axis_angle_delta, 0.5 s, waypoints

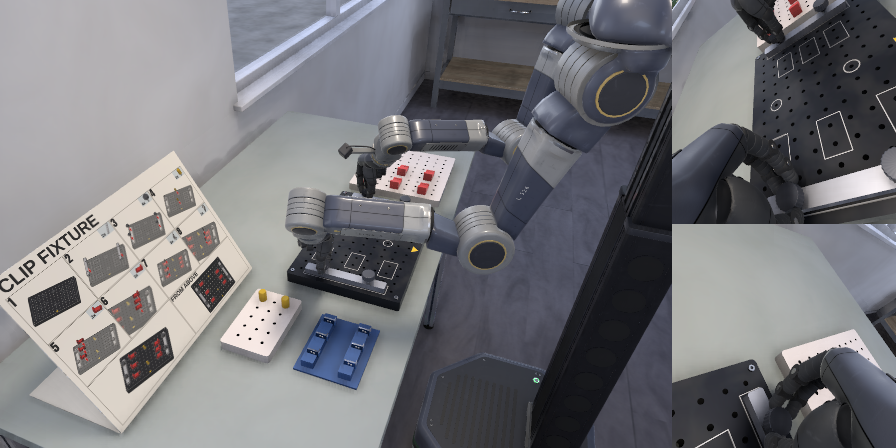R 486 -65 35, 0 0 -100, 57 -82 0, 18, tips 14 30 124, 24 63 125, 6 62 124, -10 43 56, -22 42 50. L 489 236 34, 0 1 -100, -27 96 1, 18, tips 14 -30 124, 24 -64 125, 6 -63 124, -10 -42 56, -22 -42 51. Base. Camera 196 962 709, 28 -76 -59, -94 -35 1

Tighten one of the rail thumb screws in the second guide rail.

right position: 0.0 0.0 0.0; rotation: -0.01 0.02 -1.00 25.7; gripper: 1.7; thumb: 0.0 -0.1 0.0; index: 0.0 0.1 0.0; middle: 0.0 0.1 0.0; ring: 0.0 0.0 0.0; little: 0.0 0.0 0.0
left position: 0.1 -0.1 0.1; rotation: -0.01 0.01 -1.00 25.9; gripper: 1.8; thumb: 0.0 0.1 0.0; index: 0.0 -0.1 0.0; middle: 0.0 -0.1 0.0; ring: 0.0 0.0 0.0; little: 0.0 0.0 0.0
base: 0.0 0.0 0.0
